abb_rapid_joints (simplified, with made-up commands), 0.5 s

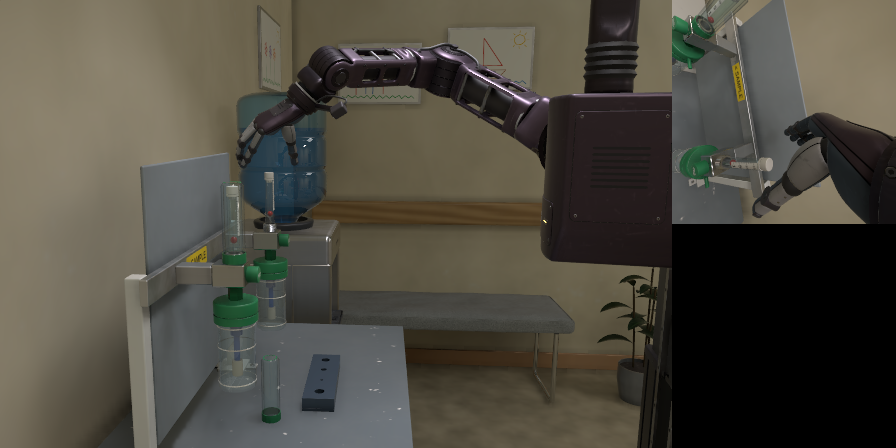R joints 125 36 -115 93 84 -54 13, 598 -130 458, 27 -33 -90, 77 64 0, 81, tips 13 -10 103, 17 89 104, 3 89 105, -10 89 102, -23 86 87. Torso joints 742. Base. Camera 201 869 519, 26 -95 -16, -97 -26 0
MoveAbsJ [124.6,36.4,-115.3,93.5,84.2,-54.1,13.2], v10, fine, tool0;
g_MoveTo 80.6;
Set_thumb [12.7,-10.4,103.3];
Set_index [17.4,89.2,104.2];
Set_middle [3.4,89.0,105.1];
Set_ring [-10.3,89.3,102.3];
Set_little [-23.2,85.6,86.7];
Set_torso [741.9];
Set_base [0.0,0.0,0.0];

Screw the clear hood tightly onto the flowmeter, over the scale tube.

MoveAbsJ [121.6,36.0,-116.7,98.3,76.9,-52.3,21.5], v80, fine, tool0;
g_MoveTo 49.7;
Set_thumb [12.8,9.8,104.6];
Set_index [17.3,68.2,105.6];
Set_middle [3.4,68.1,105.2];
Set_ring [-10.3,69.1,102.4];
Set_little [-23.4,68.3,91.4];
Set_base [0.0,-0.1,0.0];
